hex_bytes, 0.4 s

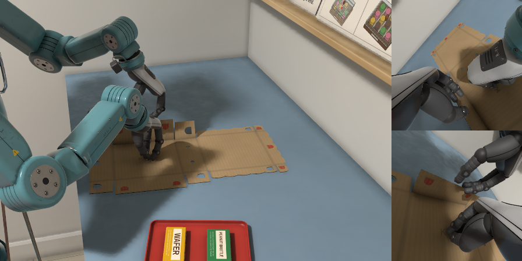R -123 660 1065, 0 100 0, 49 0 87, 0, tips 13 42 121, 23 46 124, 3 48 124. L -139 592 1145, -29 96 -5, -94 -29 -17, 21, tips 15 -29 124, 22 -65 126, 4 -64 125. Base. Camera 1475, 0 48 87, 100 0 0

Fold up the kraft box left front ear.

800800800800800800FFF800800800800800800800800800635B5D8F0800800800C918008008007F18137F3800800800800800800
